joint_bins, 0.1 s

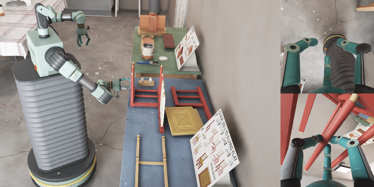R joints 42 20 -90 92 2 -130 61, 571 -158 127, 90 -43 3, 43 90 1, 17, tips 0 -21 146, 12 8 144, -12 8 144. L joints 90 77 -86 110 -127 116 -35, 402 441 253, -1 0 -100, 87 -50 0, 53, tips 0 34 147, 30 -17 146, -30 -17 146. Torso joints 365. Base. Camera -274 -1742 1244, 42 72 -56, 87 -49 2

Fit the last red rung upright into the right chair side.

128 127 128 126 127 129 129 3 128 128 128 128 128 128 128 128 128 128 128 128 128 128 128 128 96 128 128 128 128 128 128 128 128 128 128 128 128 128
